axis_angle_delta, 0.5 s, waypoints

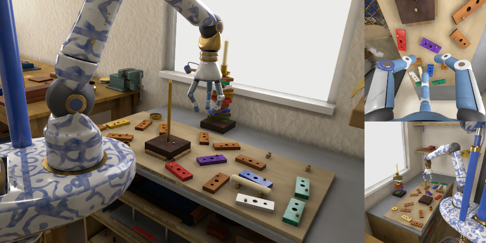R 477 16 210, -3 -8 -100, 97 -24 -1, 44, tips 0 -30 146, 26 15 147, -26 15 147. Base. Camera -49 -721 499, 48 80 -36, 87 -49 5

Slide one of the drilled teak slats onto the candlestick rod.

position: 15.0 -5.5 -13.4; rotation: -0.13 -0.02 0.99 33.8; gripper: 4.4; thumb: 0.0 0.1 0.0; index: 0.0 0.0 0.0; middle: 0.0 0.0 0.0
base: 0.0 0.0 0.0
